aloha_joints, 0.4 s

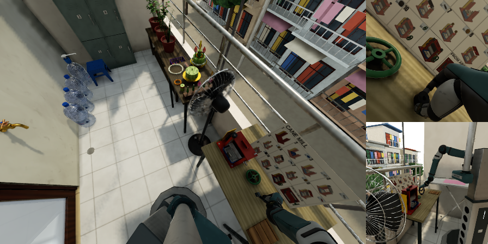R joints -59 66 99 -23 0, 342 491 7, 0 0 -100, 52 85 1, 13, tips 16 27 124, 16 65 125, 7 44 69. Torso joints 753. Base. Head 125 61. Camera -98 227 895, -28 40 -87, 82 57 0
[-1.022, 1.154, 1.732, -0.396, -0.004, 0.13, 0.016, 0.027, 0.124, 0.016, 0.065, 0.125, 0.007, 0.044, 0.069, 0.753, 0.000, 0.000, 0.000, 2.182, 1.064]

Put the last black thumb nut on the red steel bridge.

[-1.030, 1.094, 1.775, -0.378, 0.002, 0.00, 0.016, 0.036, 0.122, 0.017, 0.055, 0.122, 0.007, 0.044, 0.065, 0.754, 0.000, 0.000, 0.000, 2.180, 1.064]
